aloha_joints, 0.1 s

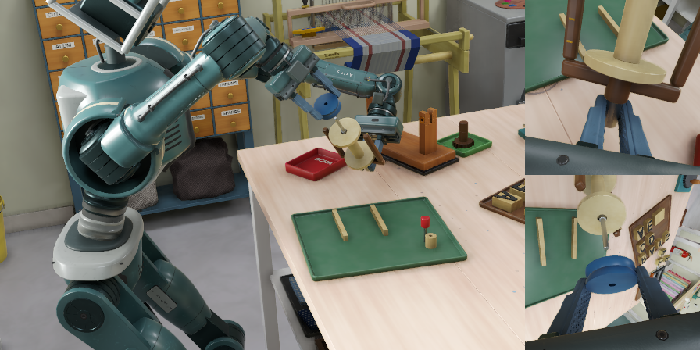R joints 129 10 -101 110 -98 82 -18, 444 25 269, 68 -2 -74, 65 49 58, 51. L joints 82 33 -95 51 -38 87 -108, 534 158 62, -33 -71 -62, -88 47 -6, 15. Torso joints 380. Base. Camera 419 -1559 854, -7 90 -42, 100 3 -8
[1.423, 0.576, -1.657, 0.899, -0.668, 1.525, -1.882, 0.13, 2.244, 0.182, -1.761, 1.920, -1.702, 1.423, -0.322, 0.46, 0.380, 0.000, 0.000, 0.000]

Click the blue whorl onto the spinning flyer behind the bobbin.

[1.424, 0.573, -1.656, 0.901, -0.666, 1.525, -1.877, 0.00, 2.245, 0.193, -1.761, 1.930, -1.704, 1.421, -0.320, 0.35, 0.380, 0.002, 0.013, 0.045]
